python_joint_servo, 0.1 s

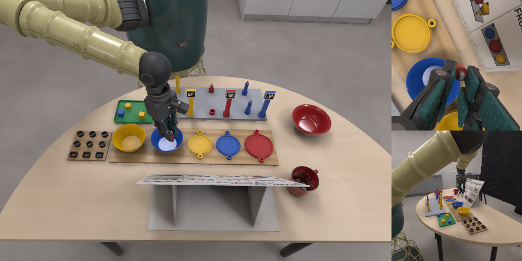R joints 137 47 50 112 -67 -71 26, 693 -225 178, 13 6 -99, 44 -90 1, 14. Torso joints 415. Camera 1148 -331 827, -53 24 -81, 36 93 4
arm.servo_j([2.395, 0.827, 0.874, 1.961, -1.162, -1.233, 0.450])
arm.gripper.move(0.014)
torso.move(0.415)

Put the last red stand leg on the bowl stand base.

arm.servo_j([2.407, 0.771, 0.898, 2.014, -1.140, -1.208, 0.570])
arm.gripper.move(0.000)
torso.move(0.416)
